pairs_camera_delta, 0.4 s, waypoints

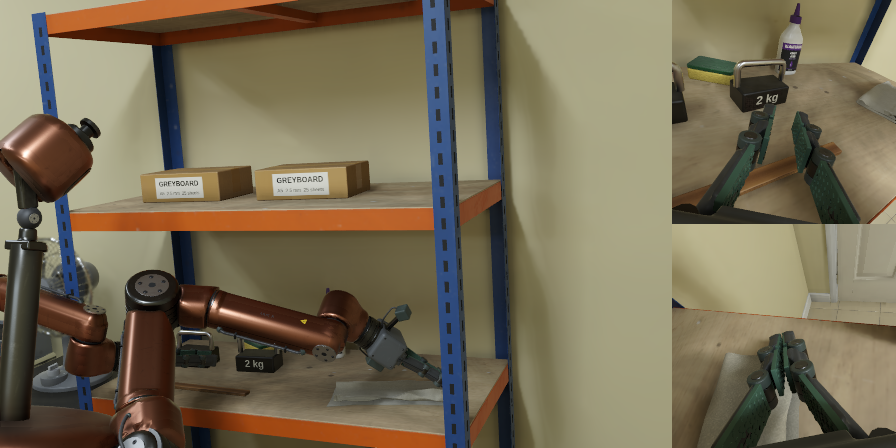R 223 319 1570, 83 54 18, 7 22 -97, 1. L -296 302 1748, 84 11 54, 52 15 -84, 24. Camera 603, -7 -99 -14

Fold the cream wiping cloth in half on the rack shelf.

R: position x=+4 y=+1 z=-18 rotation rx=+10.3 ry=+3.3 rz=+5.3 grip=-1 | L: position x=+0 y=+0 z=+0
